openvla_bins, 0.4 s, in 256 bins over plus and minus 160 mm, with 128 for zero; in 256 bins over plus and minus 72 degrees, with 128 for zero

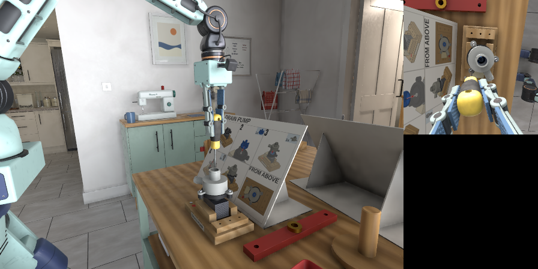R 38 -20 645, 4 98 20, -70 17 -69, 31. Base. Camera 374, -4 -98 -20

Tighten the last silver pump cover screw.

125 129 126 132 217 147 41 128 128 128
